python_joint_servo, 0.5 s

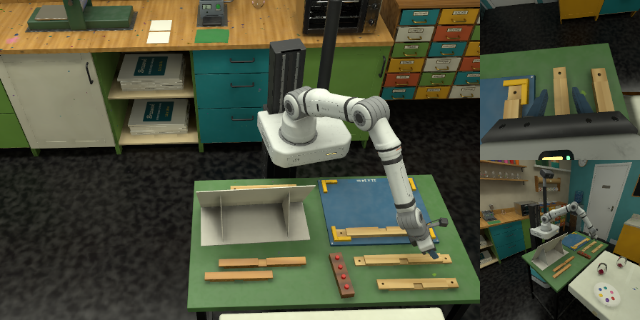R joints -17 57 84 59 36 71, 675 308 70, 12 56 -82, 98 -20 0, 48. Torso joints 610. Base. Camera 1459 -579 1470, -70 16 -70, 23 97 -1
arm.servo_j([-0.302, 0.990, 1.473, 1.031, 0.622, 1.232])
arm.gripper.move(0.048)
torso.move(0.610)
base.move(0.000, 0.000, 0.000)

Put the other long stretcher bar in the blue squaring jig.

arm.servo_j([-0.302, 0.996, 1.472, 1.044, 0.617, 1.218])
